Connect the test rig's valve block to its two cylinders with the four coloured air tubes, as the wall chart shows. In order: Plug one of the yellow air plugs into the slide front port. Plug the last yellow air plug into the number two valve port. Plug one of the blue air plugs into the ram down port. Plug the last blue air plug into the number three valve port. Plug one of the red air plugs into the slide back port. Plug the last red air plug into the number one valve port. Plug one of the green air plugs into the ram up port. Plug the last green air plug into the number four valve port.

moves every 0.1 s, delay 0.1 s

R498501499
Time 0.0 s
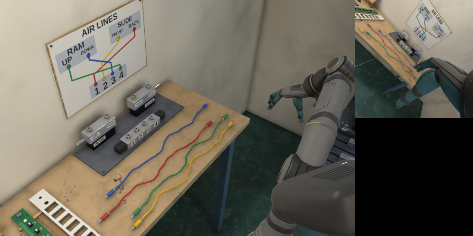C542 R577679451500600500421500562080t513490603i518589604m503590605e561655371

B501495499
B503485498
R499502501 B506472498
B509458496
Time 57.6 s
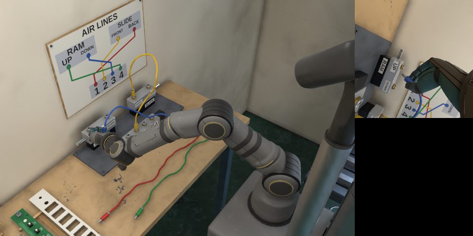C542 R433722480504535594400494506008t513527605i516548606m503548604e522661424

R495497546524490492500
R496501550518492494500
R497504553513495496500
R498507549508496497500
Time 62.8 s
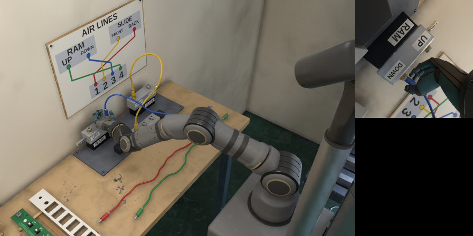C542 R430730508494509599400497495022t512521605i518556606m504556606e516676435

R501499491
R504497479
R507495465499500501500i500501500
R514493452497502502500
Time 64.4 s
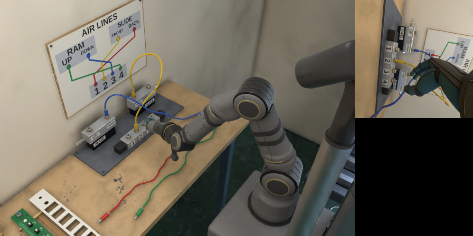C542 R489730496508566575408476530027t512520605i518560605m504560606e549642426

R562510550476515511500
R555513555476518510500
R547515559477521510500
R542517563477523510500
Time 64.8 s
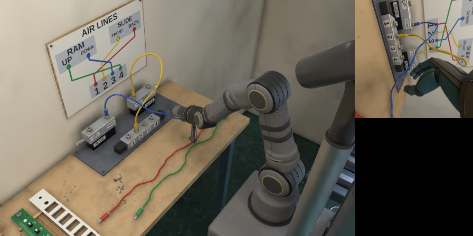C542 R507735514512585552420477555027t512520605i518560605m504560606e555642431

R539518565478524510500
R538519566478525510500
R537519566479525510500
R535519563480524509500
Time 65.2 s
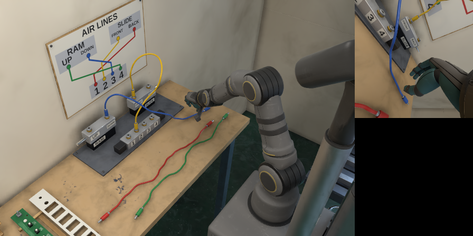C542 R519741532513595528438486578027t512520605i518560605m504560606e555648446

R532517557482522508500
R526514546485517507500
R519510533489512505500
R511506520494508504500
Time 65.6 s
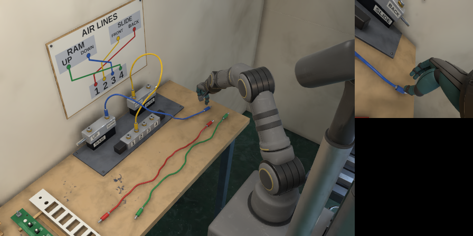C542 R528746548508599506458498591027t512520605i518560605m504560606e554658458

R505502510497504502500
hold
R500500501
hold
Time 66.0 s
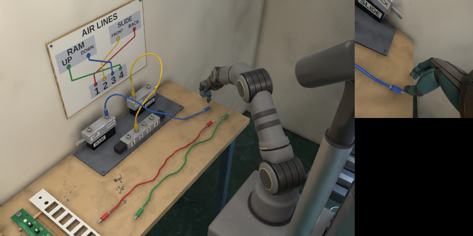C542 R529747551507600503461500592027t512520605i518560605m504560606e554660460

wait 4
R499499499
hold
hold
R500500500
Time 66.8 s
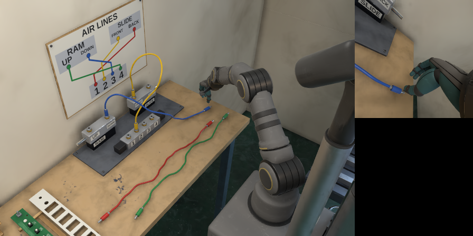C542 R529747551507600503461500592027t512520605i518560605m504560606e554660460

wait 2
R500503498500497500500
R500505495500493500500
R501509492500487499500
R501512489500483499500
